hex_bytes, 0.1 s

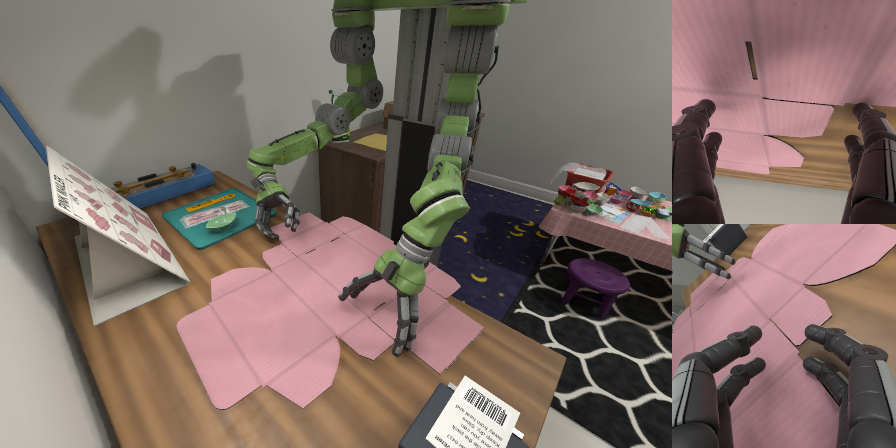R -156 470 710, 33 49 -81, -89 44 -10, 40, tips 18 -28 147, 18 28 147, -18 27 147, -18 -28 147. L 72 476 402, -40 90 -19, 63 11 -77, 126, tips 19 74 147, 18 -74 147, -18 -74 147, -18 74 147. Base. Camera 1287, 0 54 84, 100 1 0

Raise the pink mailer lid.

7E17DE7EE8347FD7F1AEE80080080080080080080080080080080080087A7F17C97DB7FD7E1000800800800800800800800800800800800800800800800
